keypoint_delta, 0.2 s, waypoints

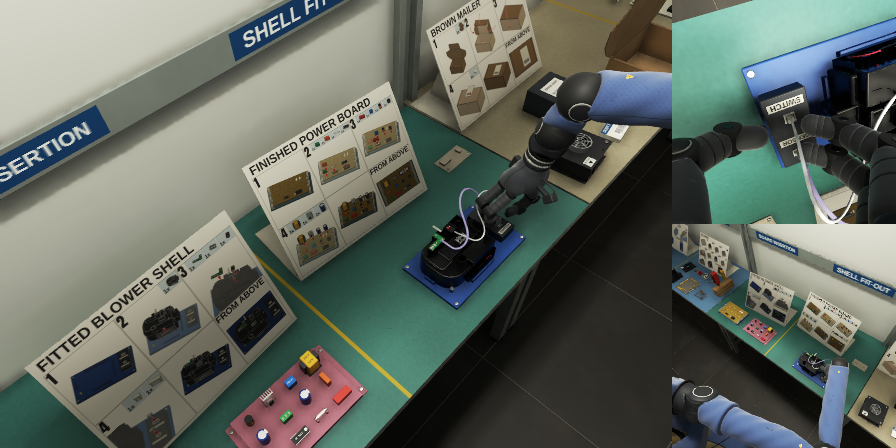R 320 956 775, -26 97 -2, -88 -24 -40, 29, tips 0 -27 159, 15 25 160, -15 24 160. Base. Camera 1804, -6 78 63, 100 7 0

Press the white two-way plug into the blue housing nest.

R499503511497500483509501479t500500500i500500500m500500500 B500500500
